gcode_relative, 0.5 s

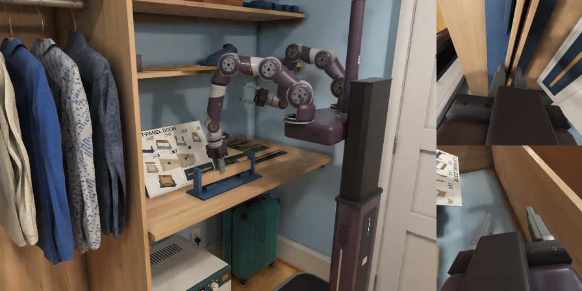R 492 48 1289, 46 84 29, -17 -23 96, 65. L 368 346 970, -1 -21 -98, 100 0 -1, 19. Base. Camera -711 1386 1514, 70 -66 -28, -69 -72 -1

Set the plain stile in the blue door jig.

T1 G91 G1 X-0.4 Y-0.3 Z0.2
T2 G91 G1 X0.6 Y0.1 Z-24.6 A0.0 B0.0 C0.0 S0.4
